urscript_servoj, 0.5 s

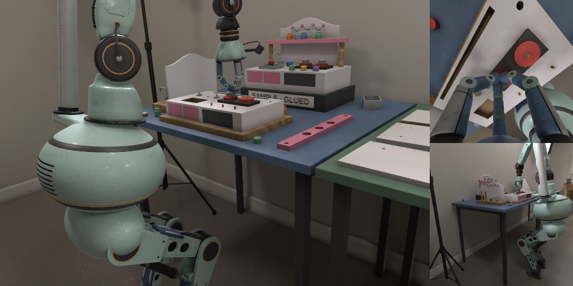R joints 23 -3 132 7 39 144, 286 -124 876, 3 -1 -100, -99 -14 -3, 2, tips 0 -10 145, 8 0 144, -7 -4 142. Torso joints 156. Base. Camera -485 -850 1060, 64 69 -32, 72 -69 -7
servoj([0.4005, -0.0502, 2.3108, 0.1235, 0.6722, 2.5149])
rq_move(252)
set_thumb([0.000, -0.010, 0.145])
set_index([0.008, 0.000, 0.144])
set_middle([-0.007, -0.004, 0.142])
set_torso([0.156])
set_base([0.000, 0.000, 0.0000])

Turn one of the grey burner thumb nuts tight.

servoj([0.3957, -0.0472, 2.3318, 0.1162, 0.6745, 2.5235])
rq_move(201)
set_thumb([0.000, -0.026, 0.146])
set_index([0.020, 0.010, 0.146])
set_middle([-0.023, 0.013, 0.146])
set_base([0.000, 0.000, 0.0002])
